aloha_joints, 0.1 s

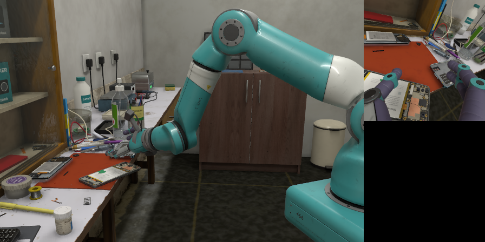R joints 45 55 103 35 -61 77, 442 -467 76, 47 -83 -29, -75 -55 37, 67, tips 0 -41 122, 10 41 123, -10 41 123. Torso joints 435. Camera 592 433 369, -34 -91 -25, -94 35 -1
[0.790, 0.954, 1.800, 0.611, -1.064, 1.338, 0.64, 0.000, -0.041, 0.122, 0.010, 0.041, 0.123, -0.010, 0.041, 0.123, 0.435]

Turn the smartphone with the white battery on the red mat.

[0.871, 0.953, 1.825, 0.286, -1.088, 1.567, 0.69, 0.000, -0.045, 0.122, 0.010, 0.043, 0.123, -0.010, 0.043, 0.123, 0.435]
